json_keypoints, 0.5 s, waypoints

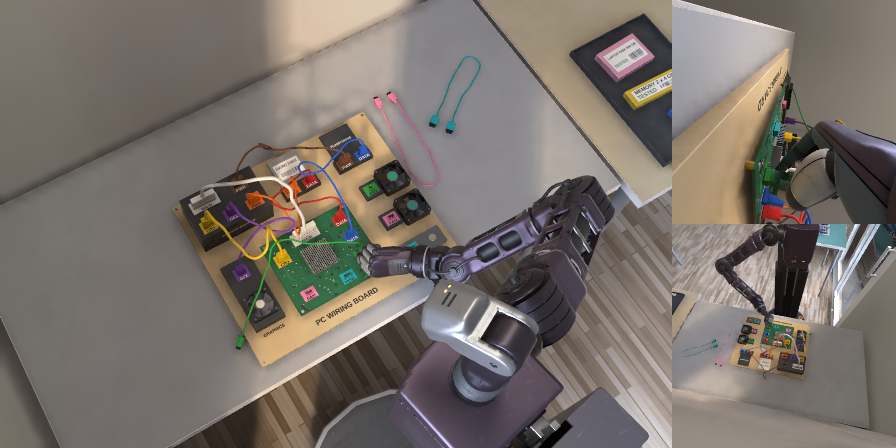R 397 -163 38, 84 -3 -54, 17 96 20, 1, tips 11 30 103, 13 49 106, 6 38 53, -8 37 47, -18 35 43. Base. Camera 12 323 1583, 28 -29 -92, -66 -75 3
{"arm": {"points": [296.4, -159.3, 103.0, 395.4, -173.8, 35.9, 399.1, -153.2, 40.3], "thumb": [10.7, 29.7, 103.4], "index": [13.1, 49.3, 105.7], "middle": [5.7, 38.0, 52.9], "ring": [-8.4, 36.5, 47.0], "little": [-18.3, 35.1, 43.0]}, "base": [0.0, 0.0, 0.000]}

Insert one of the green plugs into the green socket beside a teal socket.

{"arm": {"points": [296.6, -159.5, 105.4, 395.5, -173.2, 38.2, 398.9, -154.0, 42.3], "thumb": [22.6, 59.0, 87.8], "index": [20.3, 16.3, 85.5], "ring": [-8.5, 36.3, 46.7], "little": [-17.8, 34.3, 42.8]}, "base": [0.3, -0.3, 0.000]}
